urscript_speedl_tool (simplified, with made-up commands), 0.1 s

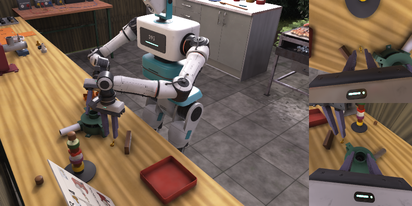R -288 706 1039, -9 66 -75, -99 0 12, 48. L -186 723 902, 0 100 0, -92 0 40, 32. Base. Camera 792, 0 53 85, 100 0 0

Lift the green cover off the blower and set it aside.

right: speedl(in_tool([-0.047, 0.186, -0.094, -0.23, -0.01, 0.19]), a=5)
right: rq_move(179)
left: speedl(in_tool([0.000, 0.000, 0.000, 0.00, 0.00, 0.00]), a=5)
left: rq_move(190)
set_base([0.000, 0.000, 0.00])
